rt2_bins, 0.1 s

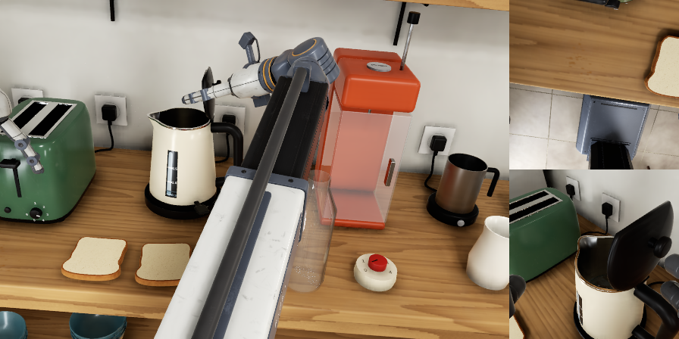R 770 -133 311, 56 69 -46, 77 -64 -1, 106, tips 0 -62 145, 12 61 146, -12 60 147. L 603 231 208, 0 0 -100, 11 -99 0, 126, tips 0 75 145, 12 -74 147, -12 -74 147. Camera -125 -208 651, 87 -2 -49, 3 -100 8

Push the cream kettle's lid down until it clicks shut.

0 129 129 128 128 127 129 40 128 128 128 128 128 128 128 128 128 128 128 128 128 128 128 0 128 128 128 128 128 128 128 128 128
